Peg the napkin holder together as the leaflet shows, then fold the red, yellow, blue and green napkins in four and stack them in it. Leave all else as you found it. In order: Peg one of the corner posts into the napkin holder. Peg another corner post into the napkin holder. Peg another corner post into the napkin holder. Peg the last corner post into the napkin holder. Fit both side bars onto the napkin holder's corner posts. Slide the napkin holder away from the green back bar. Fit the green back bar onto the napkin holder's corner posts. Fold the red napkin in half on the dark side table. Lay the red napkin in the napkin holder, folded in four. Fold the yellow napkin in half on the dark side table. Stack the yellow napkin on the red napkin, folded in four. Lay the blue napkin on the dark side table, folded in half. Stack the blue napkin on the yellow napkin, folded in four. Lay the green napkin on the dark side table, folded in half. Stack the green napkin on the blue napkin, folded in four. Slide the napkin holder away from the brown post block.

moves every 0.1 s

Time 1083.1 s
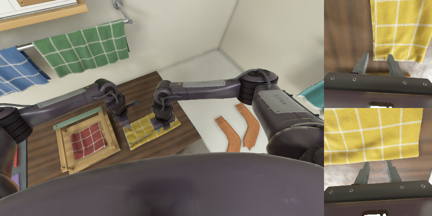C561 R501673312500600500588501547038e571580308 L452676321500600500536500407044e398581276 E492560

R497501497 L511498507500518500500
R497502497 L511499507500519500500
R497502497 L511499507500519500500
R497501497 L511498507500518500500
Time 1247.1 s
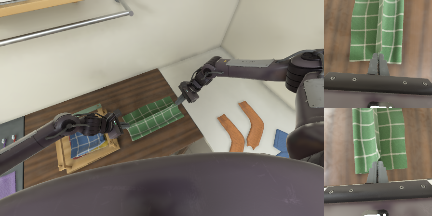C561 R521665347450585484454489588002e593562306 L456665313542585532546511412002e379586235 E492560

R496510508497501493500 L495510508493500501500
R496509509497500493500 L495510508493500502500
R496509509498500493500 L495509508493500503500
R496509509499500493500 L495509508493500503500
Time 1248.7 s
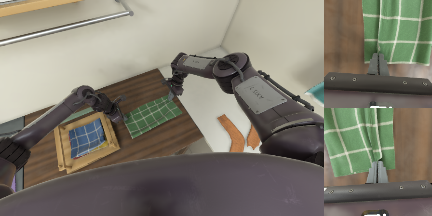C561 R513679364477596482454505589002e552571313 L448679329529595509546494412002e394594260 E492560

hold
hold
L498501500
L497500502
L496500503
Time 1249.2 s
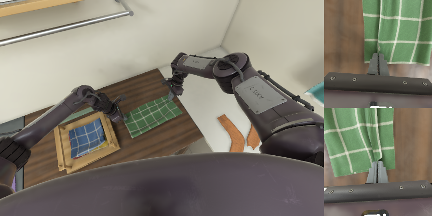C561 R513679364477596482454505589002e552571313 L447679330529595509546494412002e394594260 E492560

L496501503
R502500498 L497501503
L498500502
hold
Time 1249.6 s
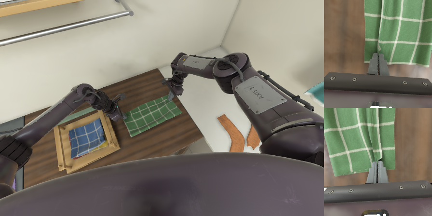C561 R513679364477596482454505589002e552571313 L446679332529595509546494412002e394594261 E492560

L499501499
L499501499500500501500
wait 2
R502500498502500499500 L499501498501500503500
R502500498504500498510 L499500498501500505510
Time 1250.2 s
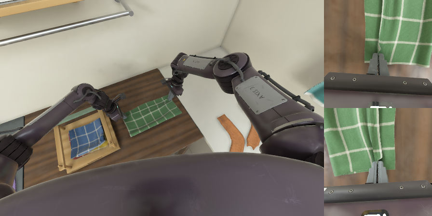C561 R513680364477596483454504589002e552571313 L446679332528596510546496411002e395594261 E492560

R503500499506500497500 L499500499501500507500
R502499500507500497520 L499500500501500508520
R501500501508500496500 L498501500501500509500
R498499501507500497500 L499500502502500508500
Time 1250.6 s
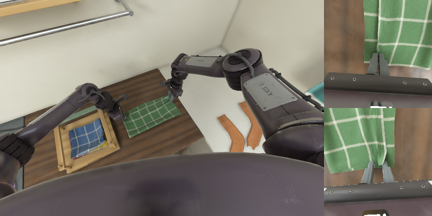C561 R513680364482598493455498589022e558568314 L445680332517598511546502411009e396594263 E492560

R498498502506500498500 L499499503502500507500
R498498502505500498500 L499498503501500506500
R498499503 L498499504
R498499503 L498499504
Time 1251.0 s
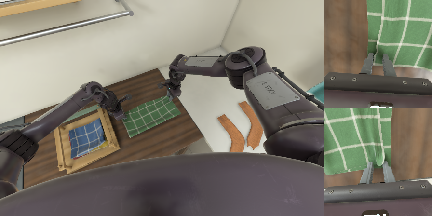C561 R512679366484599500455493589022e558568314 L444680334509599512546507412022e397594265 E492560

R498499503 L498499505
R497499504501500500500 L498499505
R498498505 L497498505
R498497504 L498497504
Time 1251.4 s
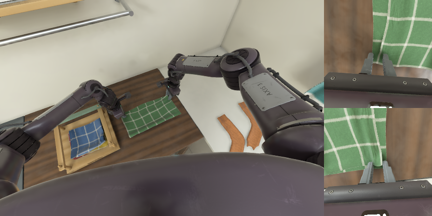C561 R511679368485599500455493589022e555568314 L443680337509599512546507412022e398593266 E492560

R498494502 L499494503
R500491500 L499491501
R502484497 L501484498
R504478494500500500504 L503478494500500500504
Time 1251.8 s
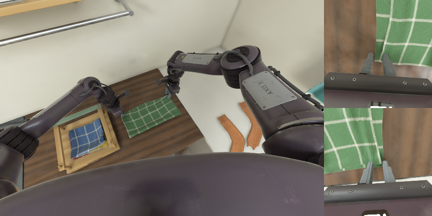C561 R510675369485599500455493589022e556566314 L443676337509599512546507411022e398592266 E492560

R505474490 L505474491
R506474488 L506474489e493488503
R505483491 L504483492e495489504
R502494496
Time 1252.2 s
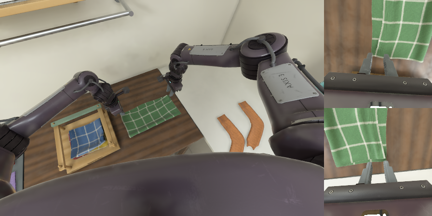C561 R512666366485599501455492589026e565559315 L444666334509599513546507411026e394588267 E492560

hold
hold
hold
hold
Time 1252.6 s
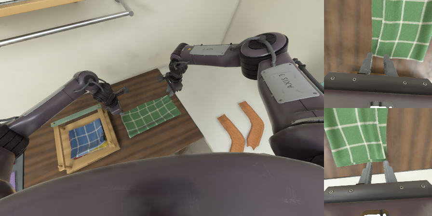C561 R512666365485599500454493589026e565559315 L445666334509599512546507411026e394588266 E492560

hold
hold
R501499499 L501499499
R502499499
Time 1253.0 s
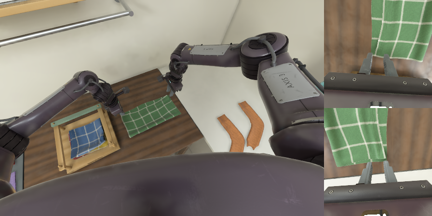C561 R512666366485599500455493589026e565559315 L445666334509599512546507411026e394588267 E492560

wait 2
L501499499
hold
R500499497500502500500 L503499500
R499499494500505500500 L505500501500500501500e506498509
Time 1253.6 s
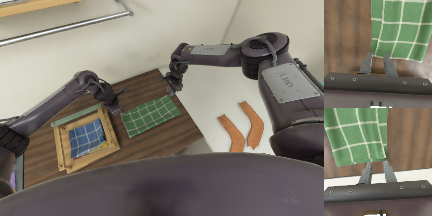C561 R512666365485599500455493589026e565559315 L445666334509599512546507411026e395588267 E492560

R499499489499510499503 L509501503499500501500e509495515
R499499485499514499500 L513501506498500501500e513493519
R497498483499516499505 L515501508498500501500e516494521
R497498482498517498500 L515501508498500502500e518495520
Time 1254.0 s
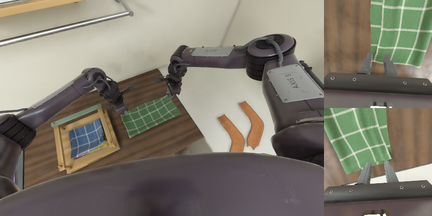C561 R511665360486599502473494596031e569559314 L450667337508599510546505411026e399586274 E492560

R497499482498517498500 L515502507498500502503e519496519
R496499483499517499500 L515501507498500501500e519495518
R497498482499517499503 L515501507498500501500e520496518
R497498482499517499500 L515501507498500501500e521495518
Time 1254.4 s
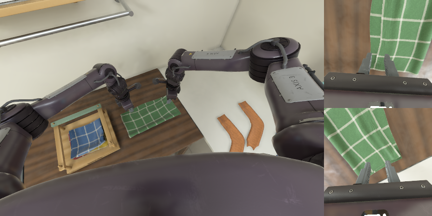C561 R509665353489599503500497600034e572561314 L457668341506600506546503411029e406584281 E492560

R497499482498517499500 L515502507498500501500e523495517
R497498483498517499500 L515501508498500501500
R497498483499517498503 L515502507498500501500
R496499482499517498500 L514502507498500502500
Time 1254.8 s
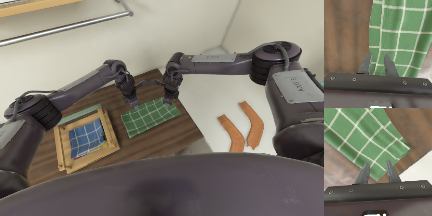C561 R508665346491600503523499597037e573563313 L462669344504600503546501411029e415583287 E492560

R496499482498516499500e495504501 L514501507498500502500
R496498483499516499500e496502501 L515501507498499501500
R496498483499516498503 L514502506498499501500
R495499482498517499500 L513503506498500501500
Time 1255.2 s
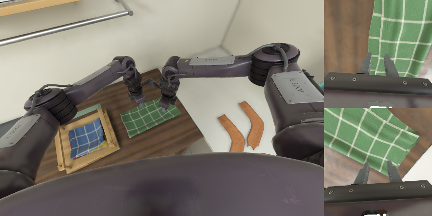C561 R506664339495600503546499589040e572564313 L469670348502600500547499412029e426581291 E492560

R494501482499517499500 L511504505
R491504481499517498500 L508506503
R488505480498517498500 L506508502
R487505480498517499500 L505510501500500500500
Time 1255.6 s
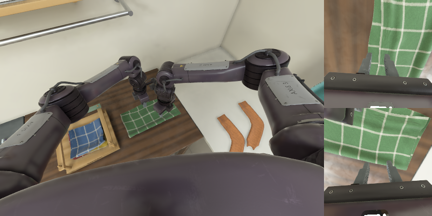C561 R502666330498600502570500571040e569568313 L473673351501600498546498411029e433581293 E492560

R488505482499515499500 L504510500
R490506484499514499500 L504509500
R492506487499512499500 L502509500
R492506489499510499500 L501510499
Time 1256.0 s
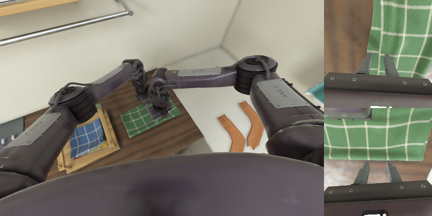C561 R497668324500600500584500554040e565572312 L475678351501600498546497411029e439582293 E492560

R494504493500508499500 L499509498
R496503495500505500500 L500506498
R498502496500503500500 L500503498
R499500498
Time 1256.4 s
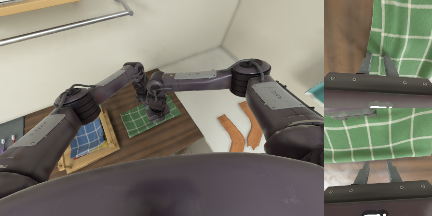C561 R496670322500600500589500547040e563575312 L475681352501600498546498411029e441583293 E492560

hold
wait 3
L500500498500500500497
hold
hold
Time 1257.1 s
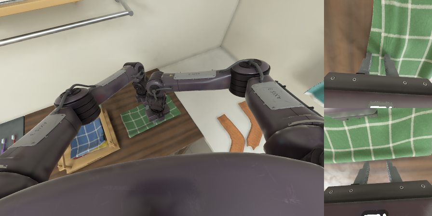C561 R495670322500600500589500546040e563574312 L475681352501600498546498411029e441583293 E492560

hold
hold
hold
L499500497499500500495
L499500498
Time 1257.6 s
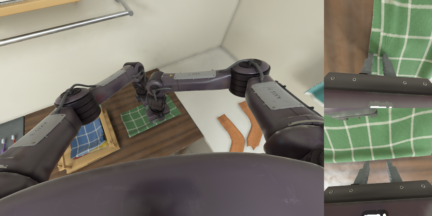C561 R495670322500600500589500547040e563574312 L475681352501600498546498411021e442583293 E492560

L499500499500500500497
L498500499
L498500499500500500497
L498500500
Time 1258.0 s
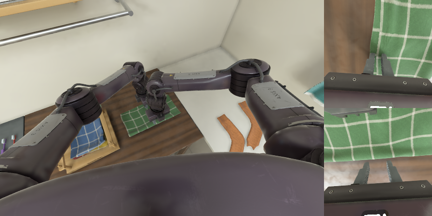C561 R495670322500600500589500547040e563574312 L475681352501600498546498411015e442583293 E492560

hold
L499500499
L498500499
L498500499
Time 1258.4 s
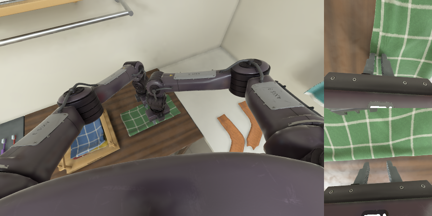C561 R495670322500600500589500547040e563574312 L475681353501600498546498411015e443583294 E492560

L499499499
L499496498
L499491498500500500505
L498485499
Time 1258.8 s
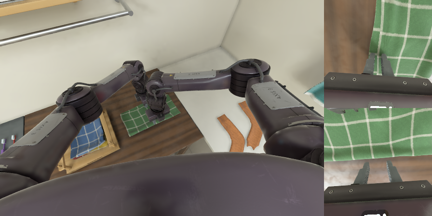C561 R495670322500600500589500547040e563574312 L474680353501600498546498411015e442582293 E492560

L498483500
L499488499
hold
L500499498
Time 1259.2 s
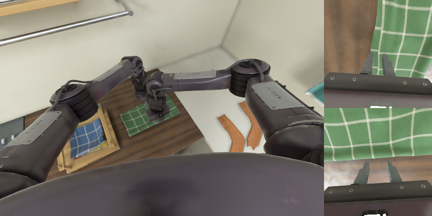C561 R495670322500600500589500547040e563574312 L474675354501600498546498411020e440581294 E492560

hold
hold
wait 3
L498499497
hold
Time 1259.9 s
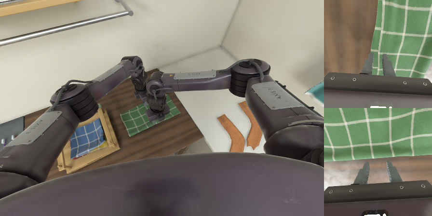C561 R495670322500600500589500547040e563574312 L474675354501600498546498411020e440581294 E492560

hold
hold
R500500499 L500498498500504500500
L500498498500508500503
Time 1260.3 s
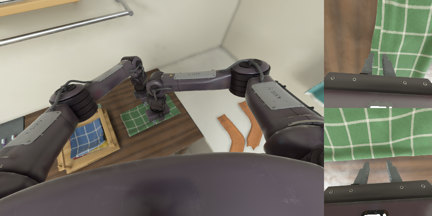C561 R495670322500600500589500546040e563574312 L474675353501600498544497410020e440581294 E492560

R499501500 L500499498501513500500
R498501500 L499499499501516500500
R498501500500499500500 L499499499500517500500
R498501500 L499499499500517500505
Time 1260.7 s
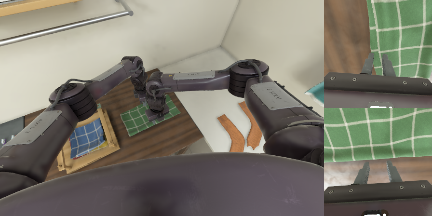C561 R495671322500600500588500547040e562575312 L474675354500600498523498403020e440580294 E492560

R498501500 L500499499501517499500
R498501500 L499499499501517500500
L498499499500517500500
R499501500 L499499499500517500500
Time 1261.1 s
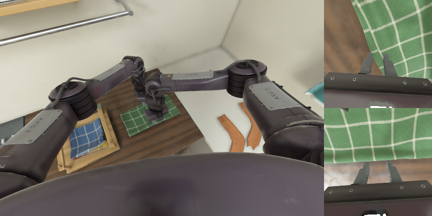C561 R494671322500600500588500547040e561575312 L473675354500600498497498400025e440579295 E492560

R498501500 L499499499501517500500
R498501500e495497501 L500499499501518500503
R498501500500499500500 L499499499500518500500
L499498499500517500500
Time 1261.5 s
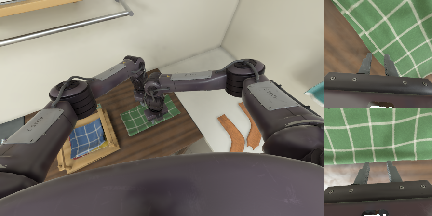C561 R493672323500600500588500547040e560575312 L473676355500600499473499404028e441578295 E492560

R499501500 L499499498501516500500
R498501500 L500499498501517500503
R498501500 L499499499500517500500
R498501500 L499499499500517500500
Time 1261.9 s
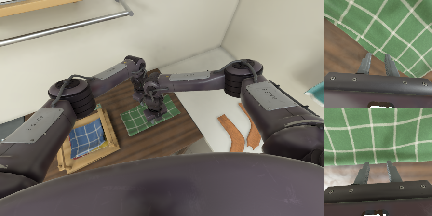C561 R492673323500600500588500548040e559575312 L473676355500600499446499416031e441577296 E492560

R499501500 L499499499500517500500
R499501500 L499499499501517500500
R499501500500499500500 L500500498501517499500
R499501499 L499500498500517499503
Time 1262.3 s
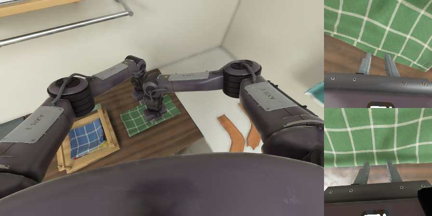C561 R492674324500600500587500549040e558575312 L473676355500600500426500433031e440576296 E492560

R499501499 L499500498500517500500
R499502500 L500500498501516500500
R499505500 L500502499501510500500
R499509499 L499505500
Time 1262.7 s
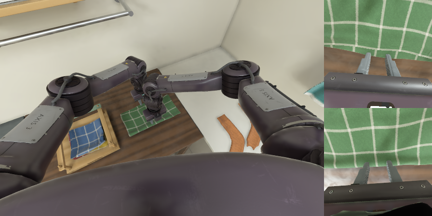C561 R491676324500600500587500549040e557576312 L473677356500600501413500450034e441575296 E492560

R499511499 L499508498
R500510499 L500508498500500500500
R500507499 L500506498
R500505499 L500503497
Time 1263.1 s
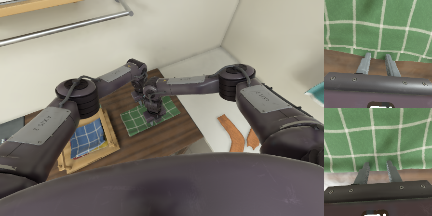C561 R491680324500600500587500549040e556578311 L473681356500600500413500451034e444577296 E492560

L499501497
hold
hold
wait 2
R501500499 L500499497
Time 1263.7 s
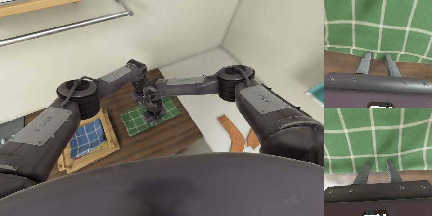C561 R491681324500600500587500549040e556579310 L472681356500600500413500450034e445578295 E492560

R500501499 L500500497
R500502499 L500501498
hold
R500501499
